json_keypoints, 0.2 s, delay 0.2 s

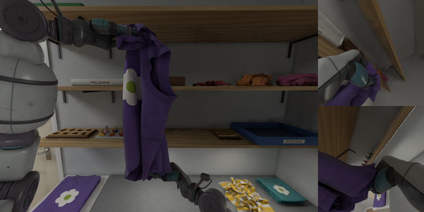R 673 31 1192, 1 100 6, 100 -1 0, 0, tips 22 47 154, 31 64 155, 7 61 154. L 593 74 1714, -2 -100 -2, -100 2 1, 0, tips 24 -46 154, 30 -65 156, 11 -61 155. Base. Head 0 9. Camera 176 0 1557, 99 0 -15, 0 -100 0
{"right": {"points": [671.2, -88.3, 1184.6, 662.9, 31.6, 1192.2, 682.9, 31.3, 1192.1], "thumb": [21.6, 47.4, 153.7], "index": [30.8, 63.7, 155.3], "middle": [7.1, 61.5, 153.7]}, "left": {"points": [594.9, 193.6, 1716.9, 582.8, 73.8, 1714.5, 602.8, 73.5, 1714.3], "thumb": [23.7, -46.1, 154.1], "index": [30.2, -65.3, 155.6], "middle": [10.6, -61.1, 155.2]}, "base": [0.0, 0.0, 0.000], "head": [0.000, 0.152]}

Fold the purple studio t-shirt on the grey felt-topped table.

{"right": {"points": [647.3, -159.1, 1255.6, 638.1, -40.0, 1241.1, 658.1, -40.1, 1241.0], "thumb": [26.4, 87.3, 134.8], "index": [27.8, 35.7, 141.9], "middle": [6.8, 51.5, 148.1]}, "left": {"points": [596.0, 233.2, 1676.5, 583.6, 113.6, 1671.1, 603.6, 113.2, 1670.9], "thumb": [26.2, -87.5, 134.0], "index": [28.2, -36.4, 141.5], "middle": [6.6, -48.1, 147.5]}, "base": [0.0, 0.2, 0.000], "head": [0.000, 0.155]}
